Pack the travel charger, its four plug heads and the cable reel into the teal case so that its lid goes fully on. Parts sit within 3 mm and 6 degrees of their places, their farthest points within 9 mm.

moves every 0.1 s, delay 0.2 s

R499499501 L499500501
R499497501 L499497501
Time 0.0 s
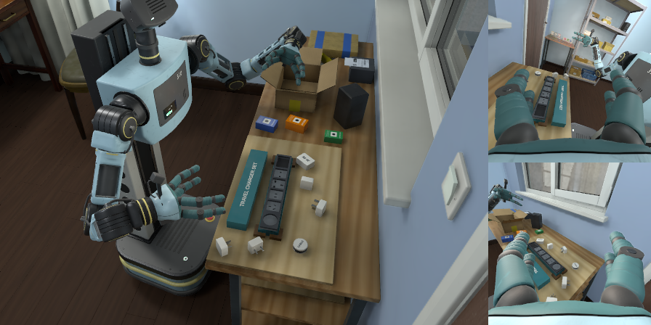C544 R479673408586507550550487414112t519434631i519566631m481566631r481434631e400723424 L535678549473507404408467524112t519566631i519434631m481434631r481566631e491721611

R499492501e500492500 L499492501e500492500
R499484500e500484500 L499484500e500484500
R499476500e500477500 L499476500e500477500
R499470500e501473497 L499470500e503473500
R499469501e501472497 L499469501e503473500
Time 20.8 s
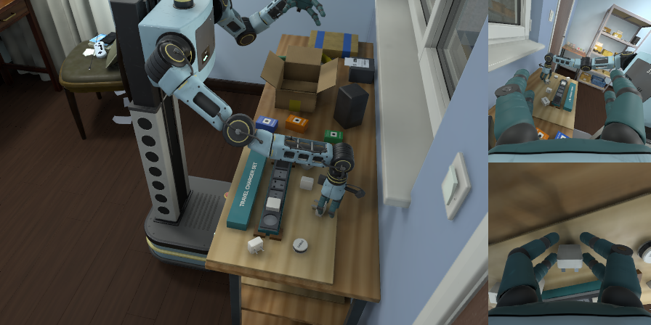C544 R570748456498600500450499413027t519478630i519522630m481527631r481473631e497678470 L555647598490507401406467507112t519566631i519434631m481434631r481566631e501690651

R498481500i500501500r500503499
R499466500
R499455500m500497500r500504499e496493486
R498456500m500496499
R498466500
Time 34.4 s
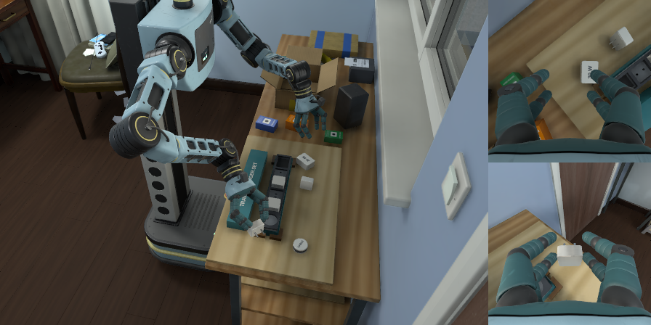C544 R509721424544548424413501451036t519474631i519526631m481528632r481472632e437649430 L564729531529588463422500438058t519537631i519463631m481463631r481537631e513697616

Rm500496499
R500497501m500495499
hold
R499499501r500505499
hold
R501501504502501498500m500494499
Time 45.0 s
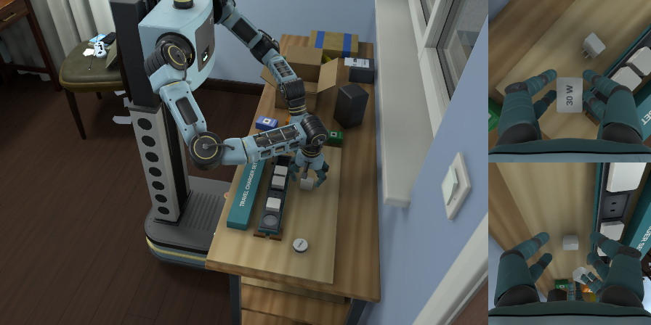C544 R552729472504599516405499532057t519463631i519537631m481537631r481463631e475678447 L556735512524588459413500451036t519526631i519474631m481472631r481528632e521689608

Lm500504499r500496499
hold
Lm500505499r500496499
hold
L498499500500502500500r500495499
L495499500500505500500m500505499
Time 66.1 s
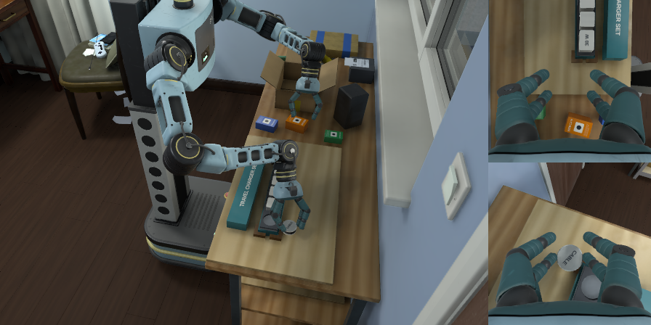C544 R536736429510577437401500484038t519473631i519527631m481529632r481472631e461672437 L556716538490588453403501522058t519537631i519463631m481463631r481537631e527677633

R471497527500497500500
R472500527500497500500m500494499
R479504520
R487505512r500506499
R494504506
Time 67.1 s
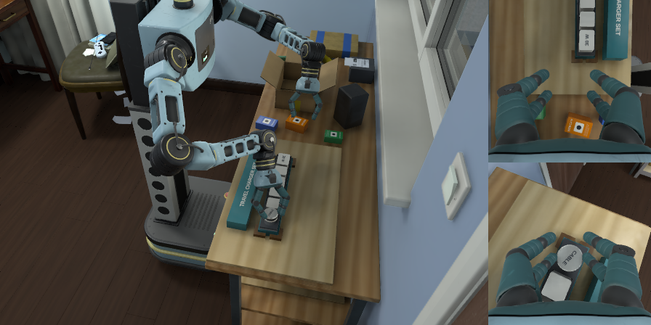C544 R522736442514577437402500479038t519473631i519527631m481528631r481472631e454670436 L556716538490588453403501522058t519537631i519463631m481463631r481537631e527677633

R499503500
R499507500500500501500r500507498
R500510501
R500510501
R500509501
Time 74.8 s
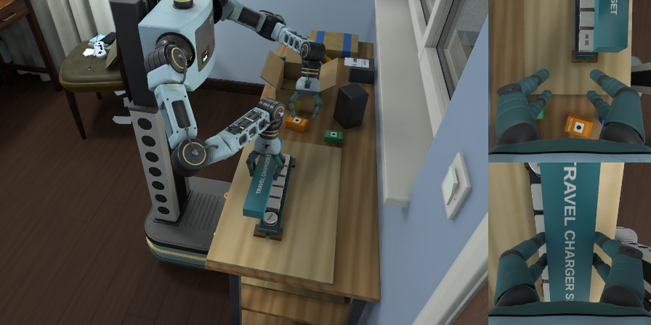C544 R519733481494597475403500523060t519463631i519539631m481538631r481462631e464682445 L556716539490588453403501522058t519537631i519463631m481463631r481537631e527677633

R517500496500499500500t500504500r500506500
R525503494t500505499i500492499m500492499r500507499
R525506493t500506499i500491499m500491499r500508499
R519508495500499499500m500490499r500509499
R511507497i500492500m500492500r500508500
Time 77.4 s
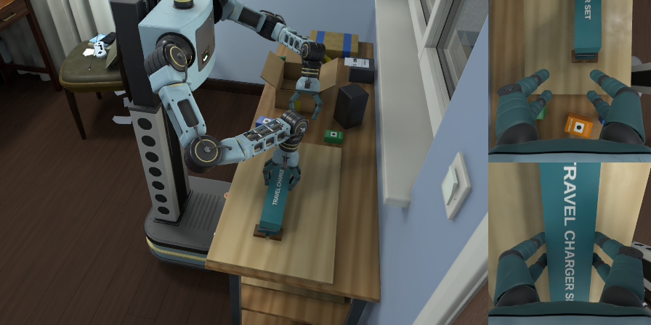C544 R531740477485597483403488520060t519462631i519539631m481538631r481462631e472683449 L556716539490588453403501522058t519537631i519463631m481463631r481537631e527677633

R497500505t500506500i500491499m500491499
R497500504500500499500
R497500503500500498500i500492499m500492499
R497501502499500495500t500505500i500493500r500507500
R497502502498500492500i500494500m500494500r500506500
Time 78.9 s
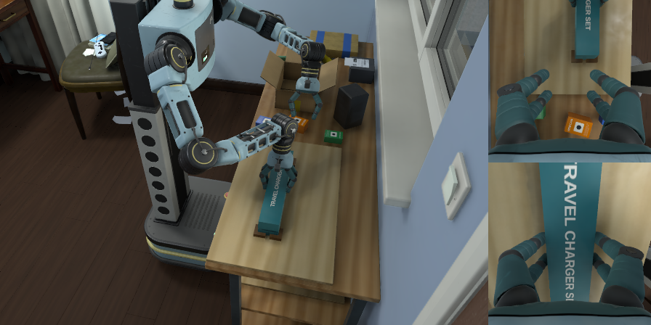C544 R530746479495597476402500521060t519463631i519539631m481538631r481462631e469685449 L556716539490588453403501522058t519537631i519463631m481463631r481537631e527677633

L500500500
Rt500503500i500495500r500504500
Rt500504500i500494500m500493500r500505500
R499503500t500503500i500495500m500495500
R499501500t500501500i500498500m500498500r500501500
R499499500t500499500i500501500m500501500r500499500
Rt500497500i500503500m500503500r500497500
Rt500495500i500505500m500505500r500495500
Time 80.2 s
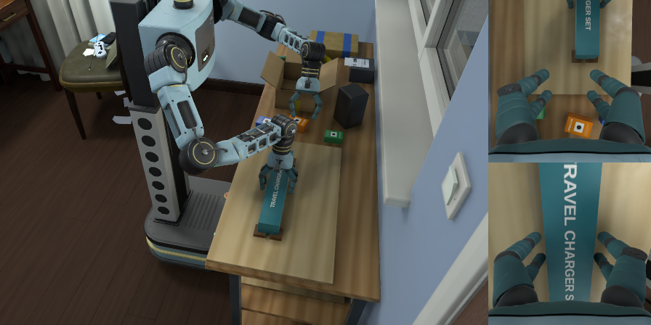C544 R530747479495597476402500521085t519449631i519551631m481550631r481450631e469685450 L556716539490588453403501522058t519537631i519463631m481463631r481537631e527677633

R500476502
R500465504
R500458506
R501456506e512487496
R501459506e515482494
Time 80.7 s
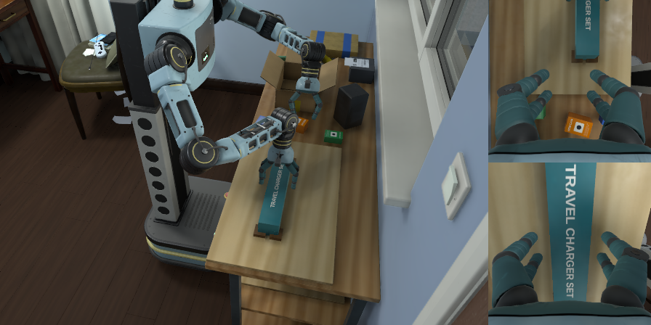C544 R530739479495597476402501521091t519447631i519553631m481553631r481447631e470683448 L556716539490588453403501522058t519537631i519463631m481463631r481537631e527677633

R500469505e514482494
R500479504e511486496
R499489502
hold
hold
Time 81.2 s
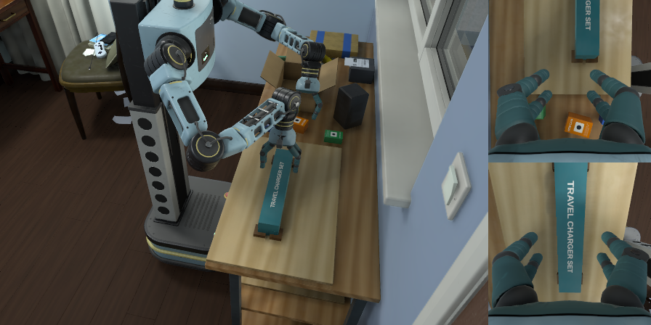C544 R530723482496597476402501520091t519447631i519554631m481553631r481447631e475677446 L556716539490588453403501522058t519537631i519463631m481463631r481537631e527677633

hold
hold
hold
hold
hold
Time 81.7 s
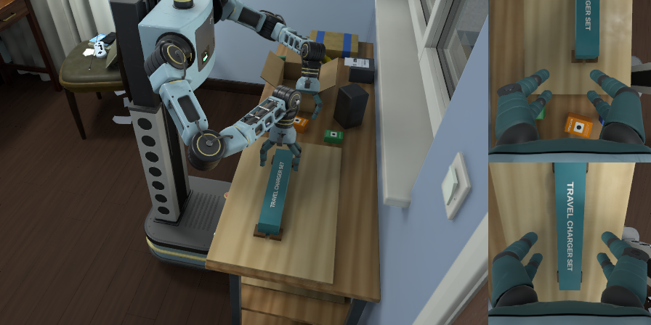C544 R530722482495597476402500521091t519447631i519554631m481553631r481447631e475676445 L556716539490588453403501522058t519537631i519463631m481463631r481537631e527677633

hold
hold
hold
hold
hold
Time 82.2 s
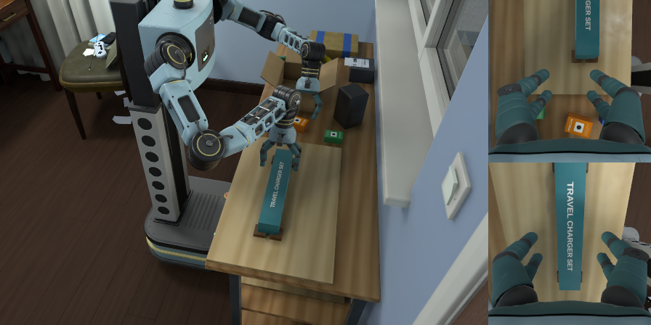C544 R530722482495597476402500521091t519447631i519554631m481553631r481447631e475676445 L556716539490588453403501522058t519537631i519463631m481463631r481537631e527677633

done
